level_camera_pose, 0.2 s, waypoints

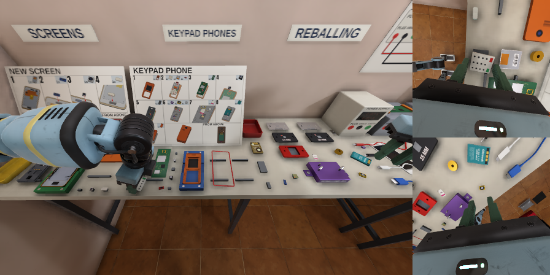R 529 319 246, 0 100 1, 87 0 -49, 28. L -215 399 217, -31 95 1, 12 3 99, 54. Base. Head 0 44. Camera 1272, 0 70 72, 100 0 0
R632580311500600501587500451028 L446600304469595501512503599054 B500500500 E500500

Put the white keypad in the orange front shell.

hold
